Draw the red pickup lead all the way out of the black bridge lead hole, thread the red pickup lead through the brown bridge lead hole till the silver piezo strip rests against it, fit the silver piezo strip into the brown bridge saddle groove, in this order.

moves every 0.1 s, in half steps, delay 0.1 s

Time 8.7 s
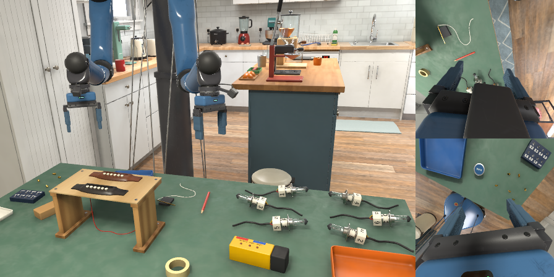C520 R385594548500599488408496461094e382555633 L498594519500599486572510568094e478563600

hold
B502501502
B506504506
B511509511
B516514516
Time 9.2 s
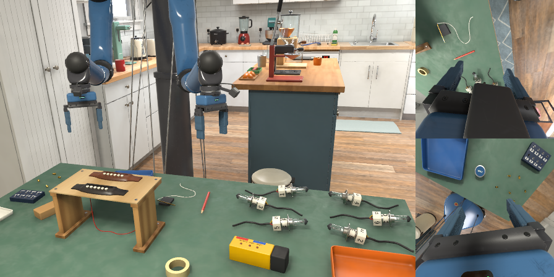C520 R387594546501599487409496460094e383555631 L499594519500599486572510569094e478563599

B521518521
B525521525
B529523529
B531526532
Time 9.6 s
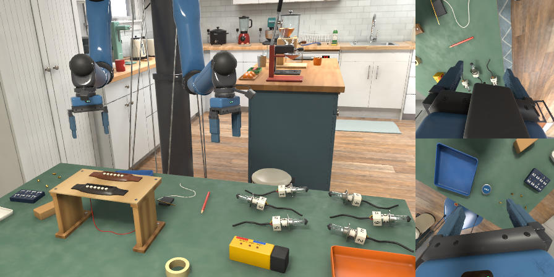C520 R397594530502599488411496454094e387555617 L512594510501599486567510574094e484563591

B533528534
B534529535
B535529536
R502500499 B534529536
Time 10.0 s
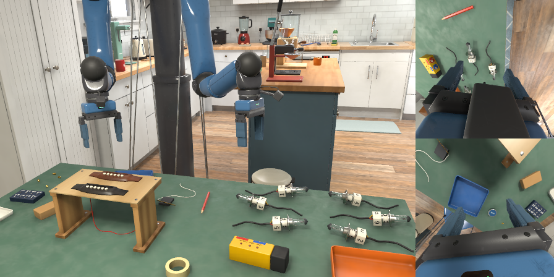C520 R415594507503599488417496445094e395555593 L531594499503599486558510581094e495563577

B533528534
B531526531
B528524529
B524520525
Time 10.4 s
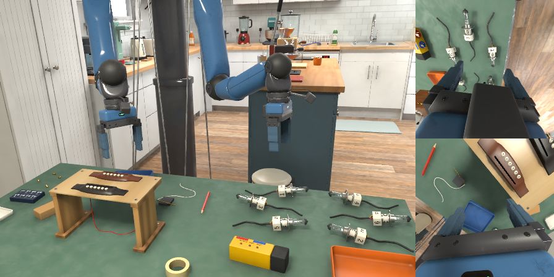C520 R435595487504599489423496436094e406555570 L551595491504599487550510586094e507563564

B520516520
B516512516
B511509511
B505504505
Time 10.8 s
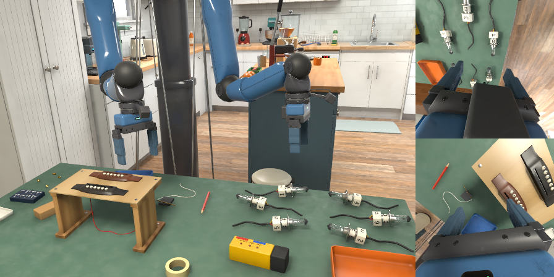C520 R447595476504599489427496432094e414555556 L562595487505599487544510589094e515563557

hold
hold
hold
hold
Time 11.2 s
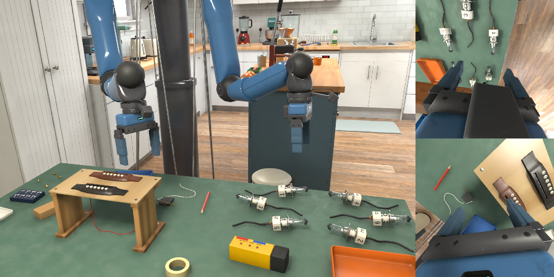C520 R447594476505599489427496431094e415555554 L563594488505599487544510589094e516563557

hold
R496508508489464517489 L476498487496470508493
R492514520480426533478 L452494477493442515487
R490516525480414539500 L441492476491434518500
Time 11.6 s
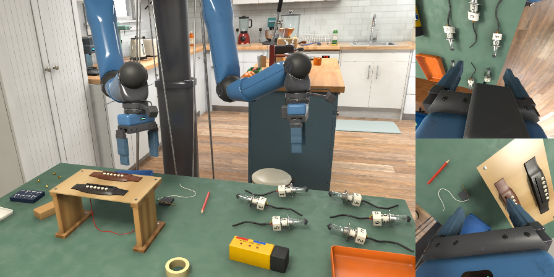C520 R447596477499599483443486419094e415556556 L559594485503599485529513595094e516563557

R487514524481416543473 L437492477492432520480
R488514519487418547500 L435492476495432521500
R488516515492418551490 L432494475497432522493
R489516512496420554500 L430498476498432524500
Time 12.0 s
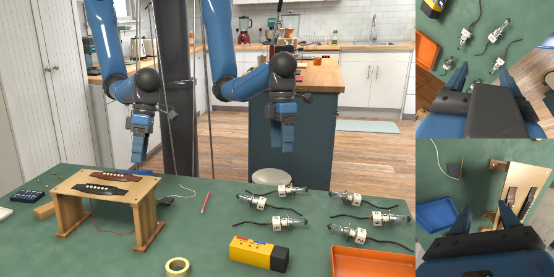C520 R444599482483592465511467406054e414560568 L545592480497598480476518595068e513563558

R489516512499422558490 L428498476500434525493
R488514513504424560500 L425494479503434527500
R488514513507426563490 L421494481505434528493
R489514510510430564500 L418496482508436529500
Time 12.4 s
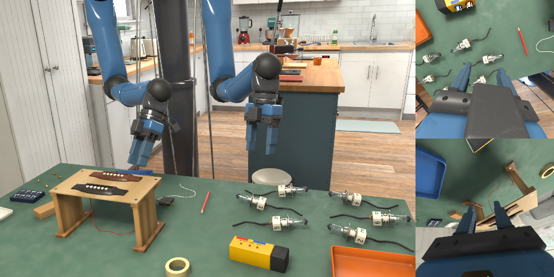C520 R442602484469581451573487433034e412562575 L529592475489597478429508570054e511564558

R488514508510432566495 L416496483510438528497
R487516506514434569500 L416496483514438527500
R489514504516436571500 L416496485516440526500
R489514504519438572500 L417498487517444526500
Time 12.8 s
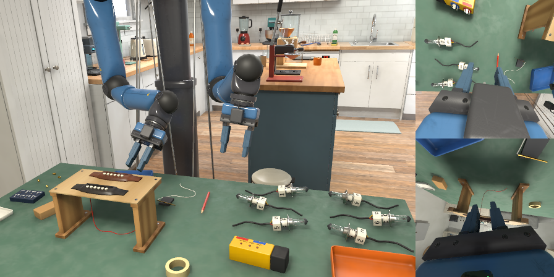C520 R439606486458567438591537479026e410563580 L510591471480596479405487529050e509563557

R489514504519442574500 L415498487519446525500
R491514503520444576500 L416498489522446522500
R490516501521446578500 L414496490524448521500
R489516500521450579500 L414498492526450519500
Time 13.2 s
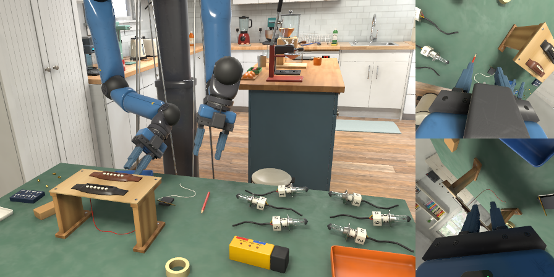C520 R437609487454551427554581523026e408564584 L491591468471594484406469485050e507563554

R489514498522452581500 L416498491527452516500
R489516498524456581500 L417498493529452515500
R489518498525458583500 L415498494530454513500
R490516497525460584500 L416500495531454510500
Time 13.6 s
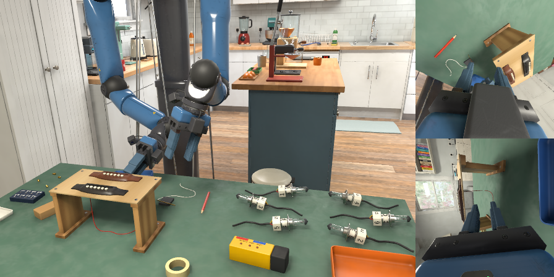C520 R434613486455536418486588546026e406564585 L472590467465593492423466446050e503561547

R490518495525462584500 L418500495532454508500
R489518493525464584500 L416498497534456507500
R489518493524466587500 L416498497535458505500
R489520493525468589500 L417500499536458500500
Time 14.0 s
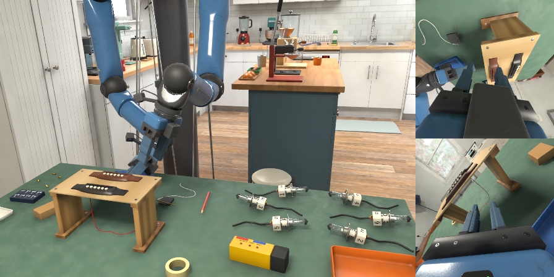C520 R432617485460524412425547547026e406564586 L453591466461592503449481416050e498558539

R489520493522472581500 L423500499535460496500
R494512496513484550500 L453498499523476498500
L485498501506492500500
hold
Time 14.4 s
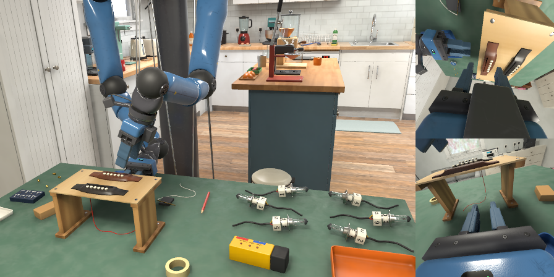C520 R430620483465517408407500536026e406564585 L440591465460591513469501405050e491554531

R501498502
hold
hold
hold
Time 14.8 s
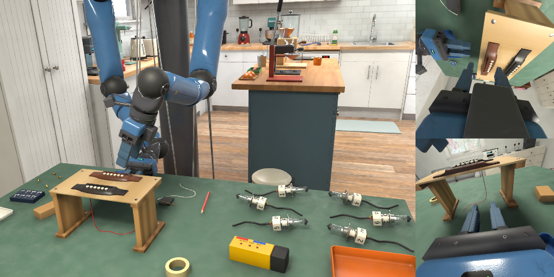C520 R430620484465517408407500536026e406564585 L440591466460591513470500405050e491554531

R498500501
hold
hold
hold
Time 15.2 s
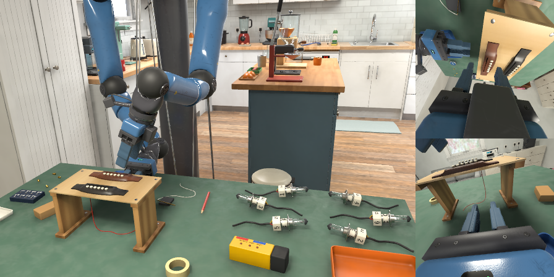C520 R430620484465517408407500536026e406564585 L440591465460591513469500405050e491554531

R486502467500498500497 L493498492503500508496
R473504433 L485498482505500513491
R469506422503500501500 L483496476505500513500
R471508423 L483496476505500513487
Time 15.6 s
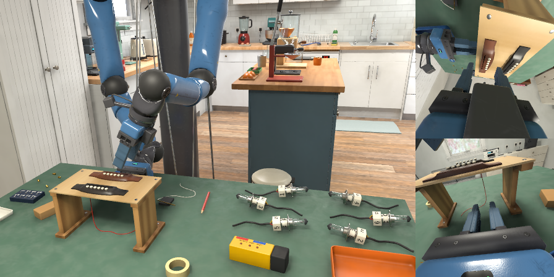C520 R426621474465517408406500535023e408564582 L438590463455588514470500405049e491553529

R472506427 L485496480505500515500
R475504435500500500496 L485496480505500515496
R478504444 L483494481503500514500
R481504452 L483494481503500514495
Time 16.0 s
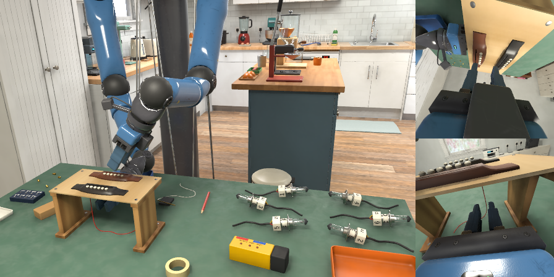C520 R420622459465517408406499535019e412561569 L435589458445582518469500405033e491550524

R482504455 L483496481505500513500
R484504459 L485496480505498513500
R491502474 L492496488
L499498496501500502500
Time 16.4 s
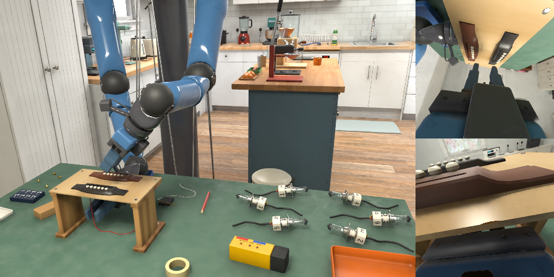C520 R417623449465517408406499535019e415556556 L431589454438575520470500405028e490547519

L501498502
R501498502499500498481
hold
hold
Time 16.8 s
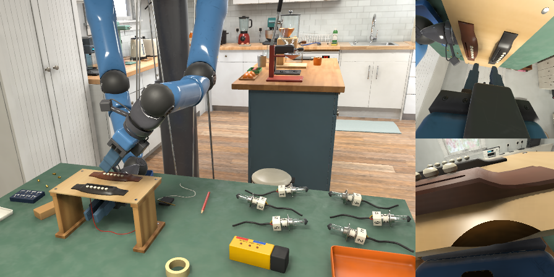C520 R417623449465518408406500535019e416555554 L431588454437575520470500405028e490546519

R500500500
hold
hold
hold
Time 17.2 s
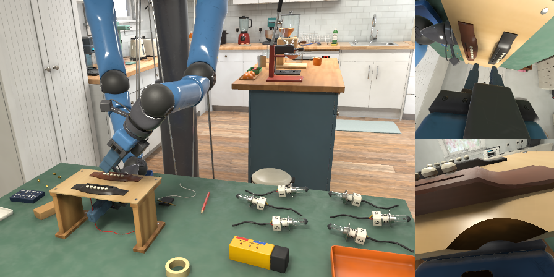C520 R417623449465518408406500535000e416555554 L431589454437575520470500405028e490546519

hold
hold
R498490501497500503500 L493498492501500508496
R498480501495500504500 L486496484503500514492
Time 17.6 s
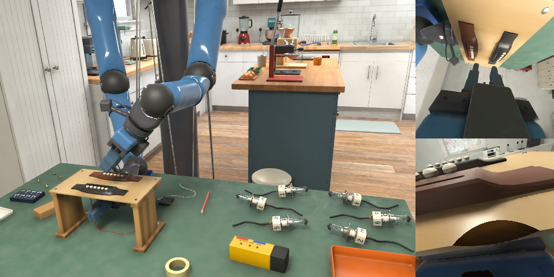C520 R417623449465517408406500535000e416555554 L431589454437575520470500405028e490546519

R500476500494500502500 L485496482505500513500
R500476500492500503500 L488496483505500513490
R500476500492500503500 L488498485504500511500
R501476502494500502500 L491502486
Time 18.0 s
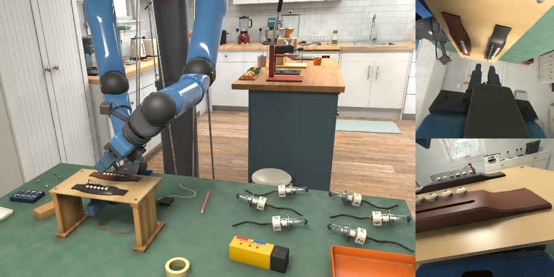C520 R416618449465512407406499535000e414557558 L428588450429567523469500405018e490542514

R501476502492500503500 L495506493499498503500
R500478500492500503500 L497508499
R500486500 L500504500500500500500
L500500500
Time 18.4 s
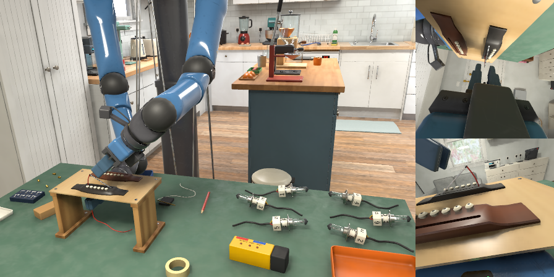C520 R417613449465507407406500535000e413558560 L427589448428565522470499405018e490541512

hold
hold
hold
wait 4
L500510500499498498500
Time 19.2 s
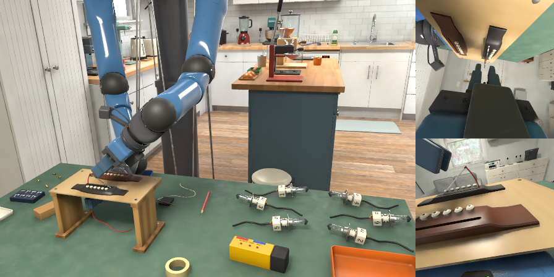C520 R417613449465507407406500535000e413558561 L427589448428566523470500405018e490540511

L500520500499494496500
L500522500499494496500
R501498502 L500520500499494496496
L500518500
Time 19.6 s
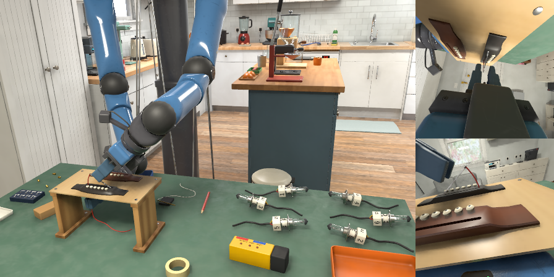C520 R417613449465507407406500535000e413558561 L427593448429567520473500404018e490541512

L500514500
L500508500
hold
hold
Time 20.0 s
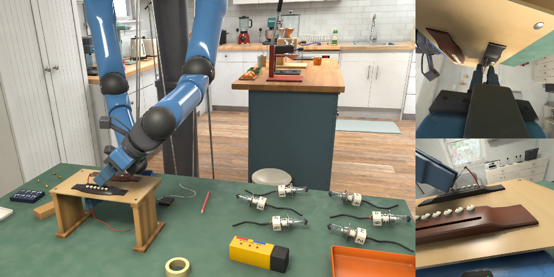C520 R417613449465507407406500535000e413558561 L427596448429568519474500403014e490541513

L500498500500500500486
hold
hold
hold
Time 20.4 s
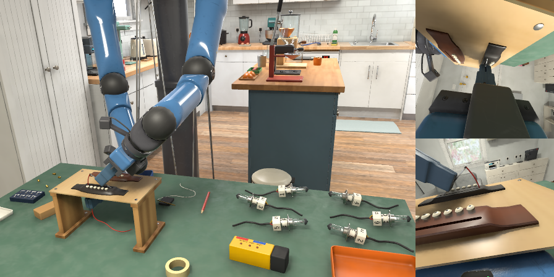C520 R417613449465507407406500535000e413558561 L427596448429568519474500403001e490541513

R500500500500500500520
hold
hold
hold
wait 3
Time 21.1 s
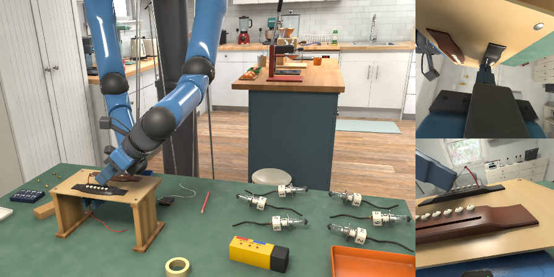C520 R417613449465507407406500535020e413558561 L427596448429568519474500403001e490541513

hold
hold
hold
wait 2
R507502514 L496482501499502496500
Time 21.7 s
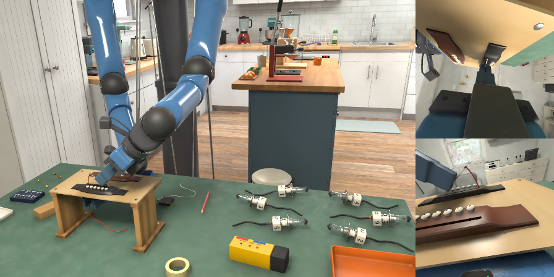C520 R417613449465507407406500535020e413558561 L427596448429568519474500403001e490541513

R512504530 L494464502495502491500
R514502540 L492450503487502488500
R516500545 L491444505480502484500
R518500553 L493436505474504481500
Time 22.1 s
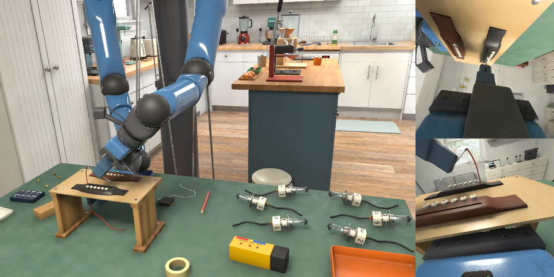C520 R419614454465507407406500535020e412560566 L426589448433573516473497404001e488543515

R522500556 L492430503469506479500
R522500558 L494424496462518477500
R523500560 L495422491457530475500
R523500560 L494418489452538472500
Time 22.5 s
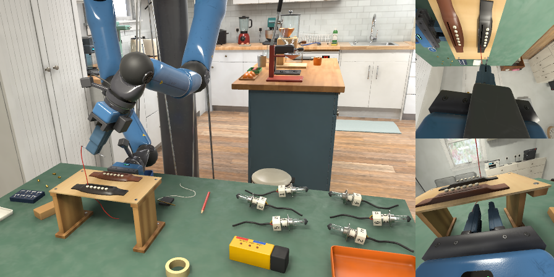C520 R423614467465507407406500535020e409563576 L424574448447585501464479409001e485545519

R522496556 L493414492448540472500
R520486546 L491412493441544472500
R518474532 L490414495440546472500
R516456516 L489418498440548474500
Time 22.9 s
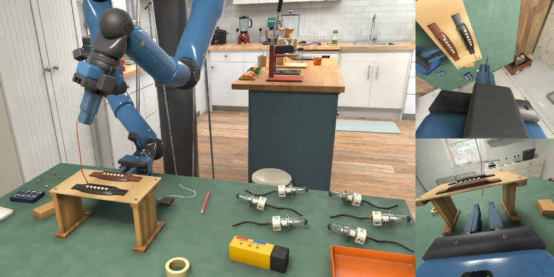C520 R428612479465507407406500535020e406564584 L423555446463590478433458439001e478543519

R515442501 L487422498442552474500
R513438494 L485430499450560473500
R511440490 L485436501458564470500
R512446487501500504500 L493446505463566466500
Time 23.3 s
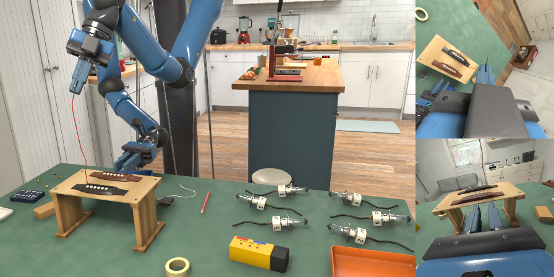C520 R432601480465507407406500535020e402565589 L420537446466583455410458491001e473542522

R512454485501498508500 L502456512466566463500
R512466485503494514500 L511474519465564461500
R510474486505494520503 L517490524465564459500
R508478487505494521500 L523500528464564457500
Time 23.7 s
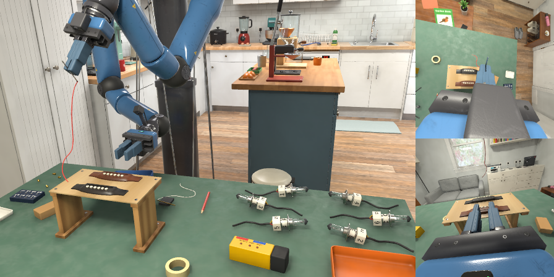C520 R434591477466507406406493533020e402565589 L420528448464579449412489546001e471542522

R510478486505492521504 L527502529465562459500
R509478484505492521500 L531504529465558459500
R511480482505492521500 L534506531465554459500
R511480482505492521500 L536508530467552461500
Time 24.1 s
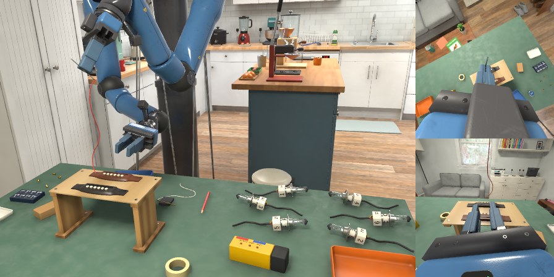C520 R436586474470506405407476528024e403565588 L426528455464575445445530578001e475547527

R511480483506494523500 L536508530469548460500
R511482483505494521500 L537508527472542463500
R509482484505492520503 L534508524476538466500
R505488490 L530508519479534469500
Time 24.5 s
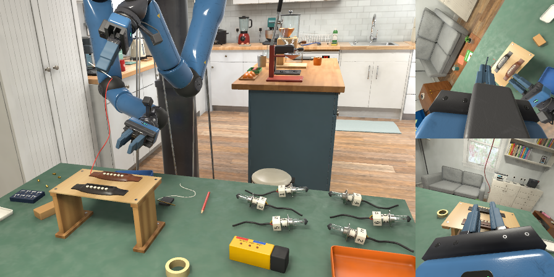C520 R439582470474505403411460522024e404564587 L434530461465572440489560579001e481553534

R501496497501498504500 L524508515482528472500
R500500500 L514504510488516485500
hold
hold
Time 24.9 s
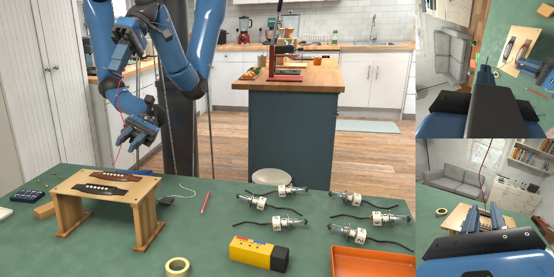C520 R439580468477505403413454519027e404564587 L439531465466570438516570570001e484556539

L497500499502500499500
hold
L500500500
hold
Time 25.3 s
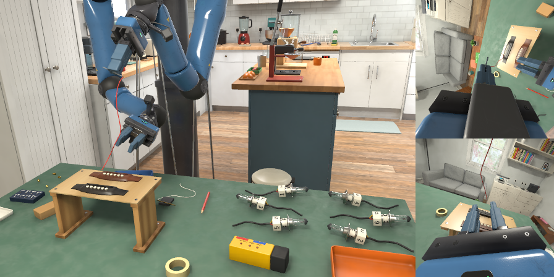C520 R439580468477505403413454519027e404564587 L439531465466571438517569570001e484556539

hold
hold
hold
hold
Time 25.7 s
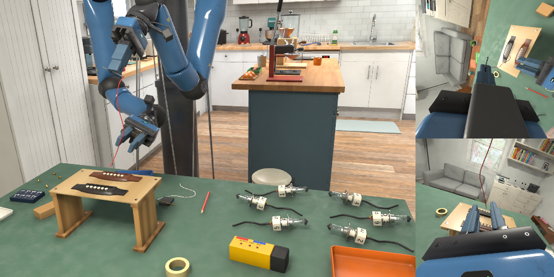C520 R439580468477505403413454519027e404564587 L439531465466571438517569570001e484556539

hold
hold
hold
hold
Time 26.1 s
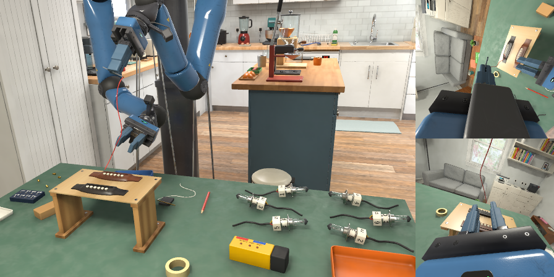C520 R439581468477505403413454519027e404564587 L439531465466571438517569570001e484556539

hold
hold
hold
hold
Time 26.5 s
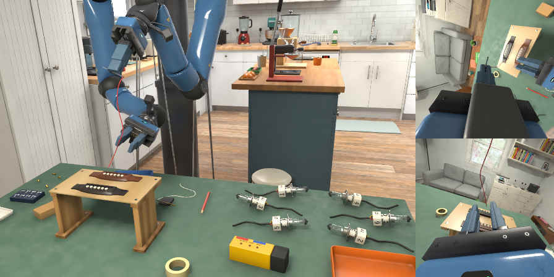C520 R439580468477505403413454519027e404564587 L439531465466571438517569570001e484556539

hold
hold
hold
hold
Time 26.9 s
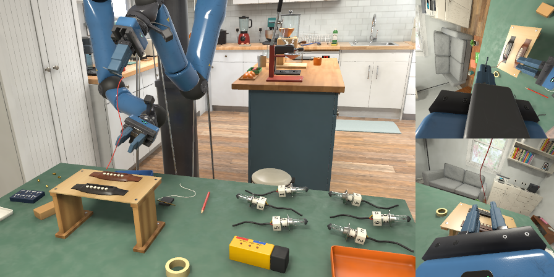C520 R439580468477505403413454519027e404564587 L439531465466571438517569570001e484556539

hold
hold
hold
hold
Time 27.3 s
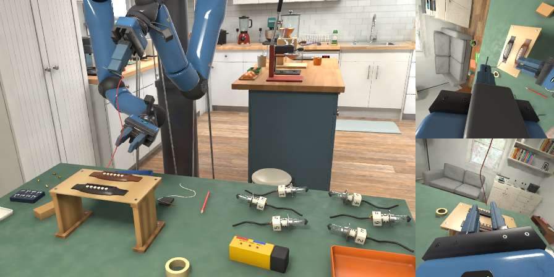C520 R439580468477505403413454519027e404564587 L439531465466571438517569570001e484556539

hold
R499498496500500500496
R494496477
R491494455500502500493
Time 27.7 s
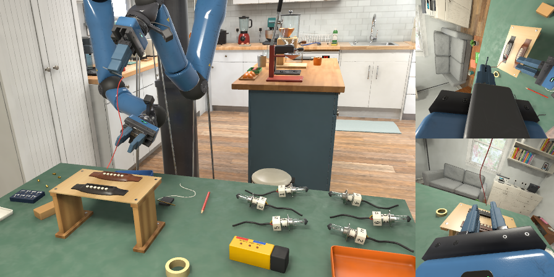C520 R439580467477505403413454518026e404564587 L439531465466571438517569570001e484556539

R489494449
R490496453499500498496
R491498461
R491500469
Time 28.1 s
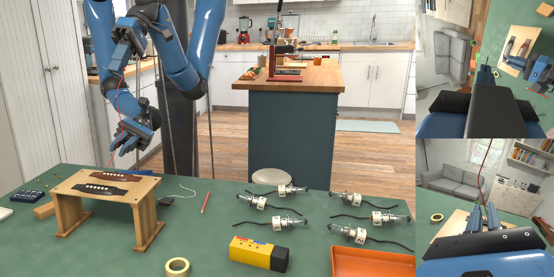C520 R437579456476505403413455519016e407564580 L439532465466571438516569570001e484556539

R496500482
hold
R500498500
R500498500500500500484
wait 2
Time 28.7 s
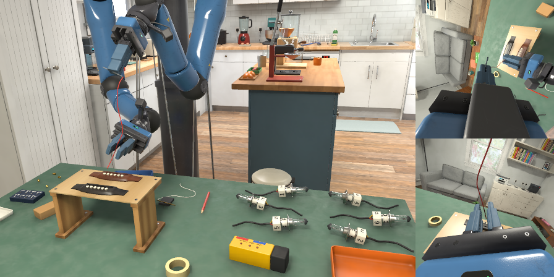C520 R436579453476505403413455519016e409563577 L439531465466571438517569570001e484556539

hold
hold
hold
hold
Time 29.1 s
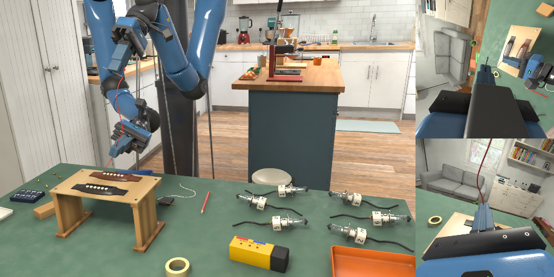C520 R436579453476505403413455519000e409563577 L439531465466571438517569570001e484556539

hold
R501502504512500492500 L494510487507504502500
R503504508523500481500 L485518476514506504500
R505506507526500478500 L484520472517506505500
R505508507526500478500 L484520472517506505500
